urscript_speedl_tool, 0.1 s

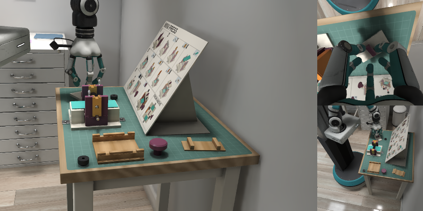R -225 346 1104, 0 100 0, 71 0 71, 45, tips 0 -31 147, 29 -9 146, 18 25 146, -18 25 147, -29 -9 146. Base. Camera 411, 3 35 94, 100 -7 0

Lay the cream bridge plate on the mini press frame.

speedl(in_tool([-0.004, 0.001, 0.077, 0.00, 0.00, 0.00]), a=5)
rq_move(182)
set_thumb([0.000, 0.000, 0.000])
set_index([0.000, 0.000, 0.000])
set_middle([0.000, 0.000, 0.000])
set_ring([0.000, 0.000, 0.000])
set_little([0.000, 0.000, 0.000])
set_base([0.000, 0.000, 0.00])
